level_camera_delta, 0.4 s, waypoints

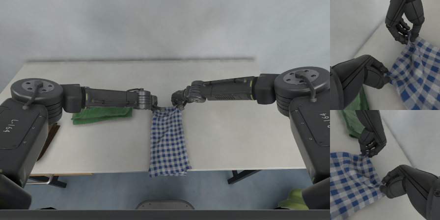R 61 601 452, 1 100 -2, -60 2 80, 0, tips 15 38 102, 18 50 105, 3 49 105, -11 44 102, -23 45 92. L -58 612 440, -1 100 -3, -19 -3 -98, 0, tips 14 -36 102, 19 -47 106, 3 -45 104, -11 -41 102, -23 -43 92. Base. Head 0 54. Camera 1454, 0 81 58, 100 0 0

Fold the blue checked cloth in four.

R499495506502507502501t500511495i499489496m500496498r500501500l500501500 L500483522501501500500t501485493i498513495m500503499r500499500l500499500 B500500500 E500499
